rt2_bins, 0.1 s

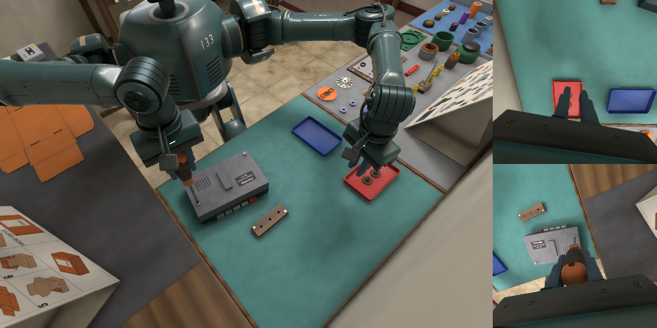R 415 -101 219, 2 1 -100, 14 -99 0, 31. L 512 285 111, 0 0 -100, -100 -9 0, 18. Base. Camera 756 -77 676, -53 18 -83, 39 92 -5

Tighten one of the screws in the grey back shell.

0 128 128 128 128 128 171 254 128 128 128 128 128 128 214 128 128 128
